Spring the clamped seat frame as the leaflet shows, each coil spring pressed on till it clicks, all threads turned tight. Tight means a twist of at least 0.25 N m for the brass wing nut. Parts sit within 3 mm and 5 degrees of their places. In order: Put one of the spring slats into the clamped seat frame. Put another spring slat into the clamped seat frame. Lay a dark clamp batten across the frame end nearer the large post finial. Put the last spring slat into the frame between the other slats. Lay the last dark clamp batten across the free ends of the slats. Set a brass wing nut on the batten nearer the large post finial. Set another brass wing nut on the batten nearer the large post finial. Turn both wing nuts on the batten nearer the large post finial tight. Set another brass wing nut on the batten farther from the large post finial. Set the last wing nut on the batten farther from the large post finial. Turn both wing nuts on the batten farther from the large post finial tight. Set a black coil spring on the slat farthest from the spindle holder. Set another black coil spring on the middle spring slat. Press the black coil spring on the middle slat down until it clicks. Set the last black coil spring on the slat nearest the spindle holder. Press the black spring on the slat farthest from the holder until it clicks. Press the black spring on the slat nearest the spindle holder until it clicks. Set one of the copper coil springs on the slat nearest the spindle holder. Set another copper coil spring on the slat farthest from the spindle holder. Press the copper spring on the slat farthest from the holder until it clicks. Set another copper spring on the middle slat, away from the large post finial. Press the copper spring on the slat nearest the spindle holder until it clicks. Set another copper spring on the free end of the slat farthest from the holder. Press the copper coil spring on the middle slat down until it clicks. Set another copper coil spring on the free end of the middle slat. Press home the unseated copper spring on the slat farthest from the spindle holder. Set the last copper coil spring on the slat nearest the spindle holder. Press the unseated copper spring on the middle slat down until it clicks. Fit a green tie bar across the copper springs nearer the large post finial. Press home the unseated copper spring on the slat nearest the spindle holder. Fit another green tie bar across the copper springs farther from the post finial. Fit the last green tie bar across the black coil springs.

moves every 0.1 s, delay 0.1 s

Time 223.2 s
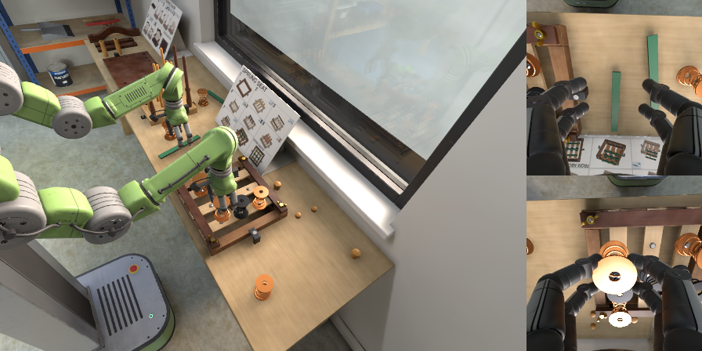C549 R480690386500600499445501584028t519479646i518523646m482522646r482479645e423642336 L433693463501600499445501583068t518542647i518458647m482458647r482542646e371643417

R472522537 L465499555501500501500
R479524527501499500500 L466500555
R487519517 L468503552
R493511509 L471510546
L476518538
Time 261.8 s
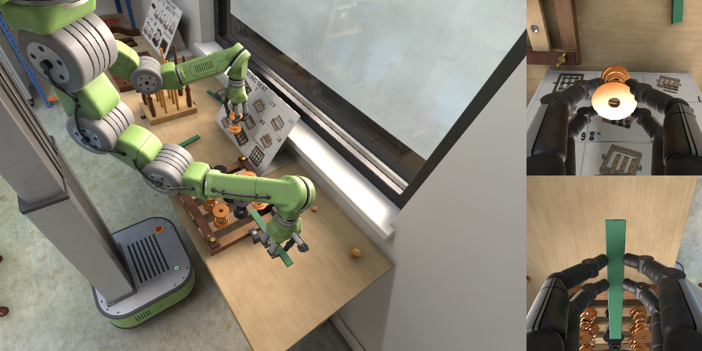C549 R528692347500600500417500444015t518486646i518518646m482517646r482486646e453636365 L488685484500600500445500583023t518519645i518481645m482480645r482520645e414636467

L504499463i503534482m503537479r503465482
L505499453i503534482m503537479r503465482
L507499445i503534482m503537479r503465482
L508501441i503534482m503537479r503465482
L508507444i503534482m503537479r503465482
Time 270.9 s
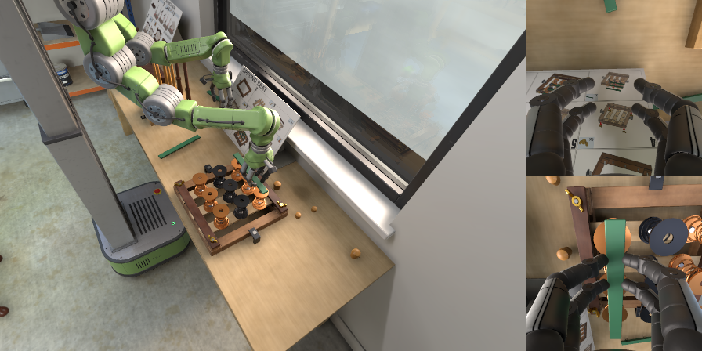C549 R511694412500600500417500445015t518486646i518517646m482517645r482485646e436637430 L469689520500600500452500588045t519530647i518469647m482470647r482530647e393640521

L488469541500524500500t500497499i500504499m500505499r500496499
L486474548501529501500t500490497i500514496m500515496r500486496
R499499499 L485485553501532501500t500498499i500503499m500503499r500497499
L484497555500533501500t500493499i500509498m500509498r500491498
L484510556500533501500t500504502i500495502m500493502r500505502
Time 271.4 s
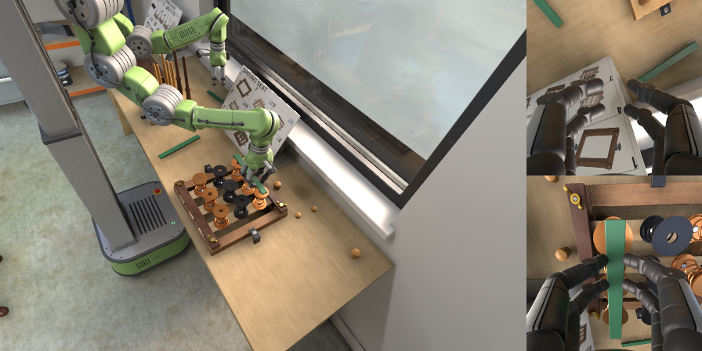C549 R511696412500600500417500445015t518486646i518517646m482517645r482485646e436637430 L464679542500600500495500600029t519523645i518478645m482480645r482521645e391637528

L484522556500533500500
L484534556501533500500
L484543554501532500500
L486549548501529499500m500499500
L488550541501525499500
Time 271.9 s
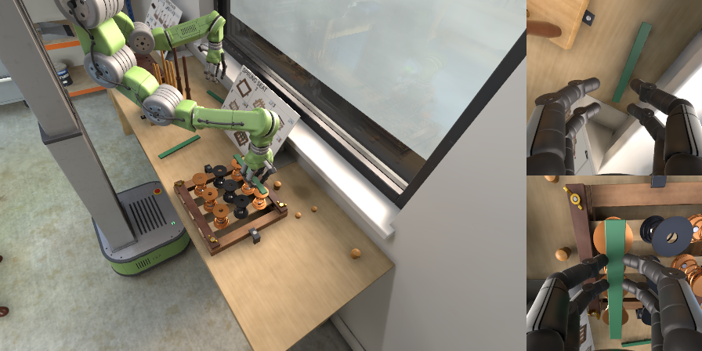C549 R511695412500600500417500445015t518486646i518517646m482517645r482485646e436637430 L457697573499600499554501584036t519526647i518474646m482474647r482526646e388639540

L491546530501518499500
L494538520501512499500
L496527510501506499500
L498517504
L499508500
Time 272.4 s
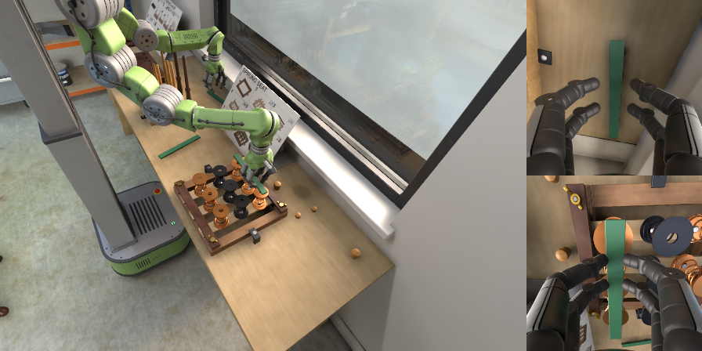C549 R511696412500600500417500445015t518486646i518517646m482517645r482485646e436637430 L455714582499600499570501572036t519526647i518474646m482474647r482526646e389638545

L499502499501500499500
hold
hold
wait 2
R498499501
hold
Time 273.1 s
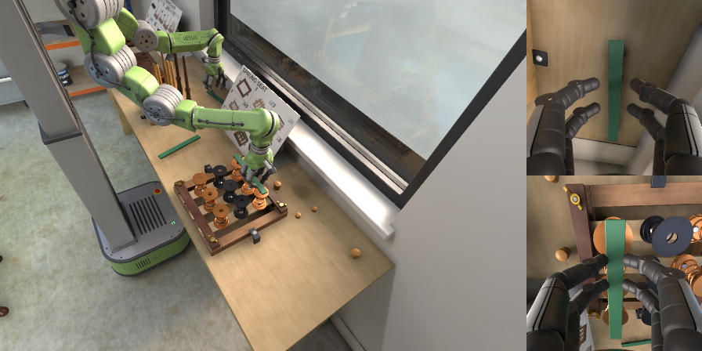C549 R511696412500600500417500445015t518486646i518517646m482517645r482485646e436637430 L455715582500600500570500572036t519526647i518474646m482474647r482526646e389639544

R498498501
hold
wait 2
R499500500
R499503500500499500500
R500504501500498500500
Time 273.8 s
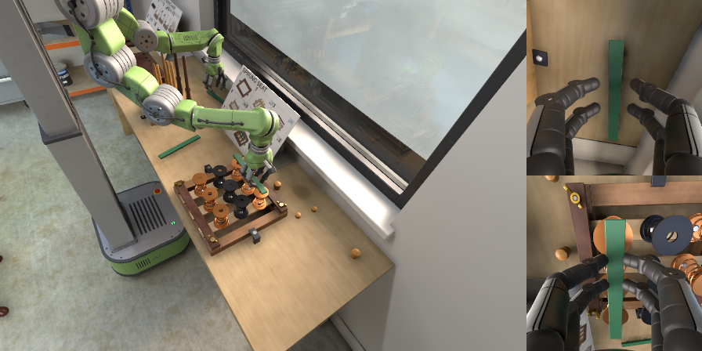C549 R510696413500600500417500445015t518486646i518517646m482517645r482485646e435637430 L455715582500600500570500572036t519526647i518474646m482474647r482526646e389639544

R500505501
R500505501
R499505500
R499504500
R498504500
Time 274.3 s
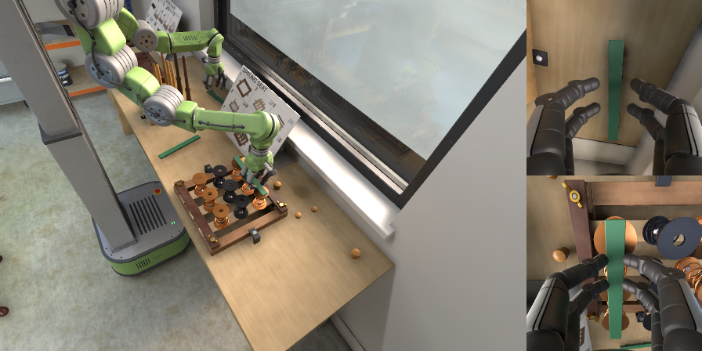C549 R511699413500600500418500443015t518486646i518517646m482517645r482485646e436638430 L455715582500600500570500572036t519526647i518474646m482474647r482526646e389639544

R498504501
R498504500
hold
hold
hold
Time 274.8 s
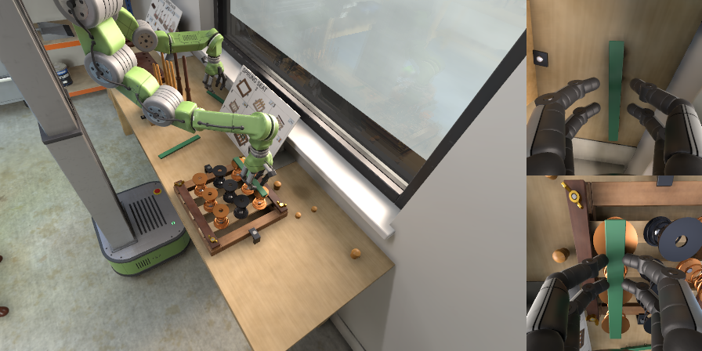C549 R511700413500600500418500443015t518486646i518518646m482517645r482486646e436638430 L455715582500600500570500572036t519526647i518474646m482474647r482526646e389639545

L499501500
L499504500
L499505500
L500505499
L500505500
L500505500
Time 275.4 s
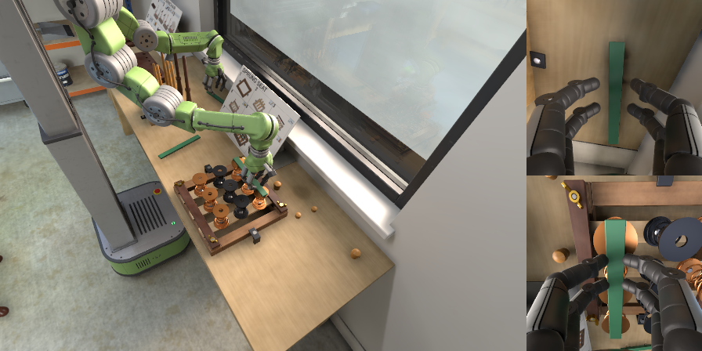C549 R511700413500600500418500443015t518486646i518518646m482517645r482486646e436638430 L455718582500600500570500572036t519526647i518474646m482474647r482526646e390638545

Rt501525487i499462477m499463477r499535480 L500505500
Ri499462477m499463477r499535480 L499505500500501500500
Ri499462477m499463477r499535480 L499506500
Ri499462478m499463478r499535480 L500505500
L500505499
